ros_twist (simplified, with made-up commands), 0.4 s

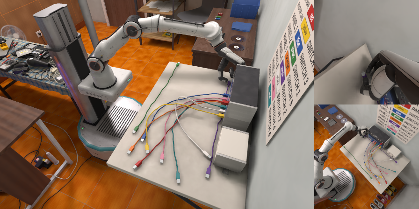R 881 68 9, 9 -50 -86, 99 17 0, 8, tips 25 46 155, 25 88 157, 9 62 106, -14 57 94, -31 55 85. Base. Camera 835 -800 698, -29 62 -73, 93 37 -5

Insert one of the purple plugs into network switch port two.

twist: {linear: {x: -0.001, y: -0.005, z: -0.014}, angular: {x: 0.00, y: 0.00, z: 0.00}}
gripper: {position: 0.008}
thumb: {thumb_x: 0.000, thumb_y: 0.000, thumb_z: 0.000}
index: {index_x: 0.001, index_y: -0.003, index_z: 0.000}
middle: {middle_x: 0.000, middle_y: 0.000, middle_z: 0.000}
ring: {ring_x: 0.000, ring_y: 0.000, ring_z: 0.000}
little: {little_x: 0.000, little_y: 0.000, little_z: 0.000}
cmd_vel: {linear: {x: 0.000, y: 0.000}, angular: {z: 0.000}}
